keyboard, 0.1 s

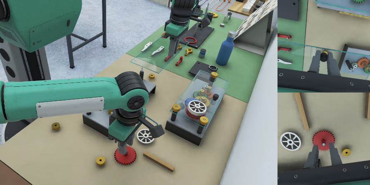R 10 553 402, 0 100 0, -52 0 -85, 26. L 171 455 780, 0 100 0, -52 0 -85, 17. Base. Camera 605, 6 65 75, 100 -9 0

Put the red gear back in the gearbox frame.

R> f6 L> x16
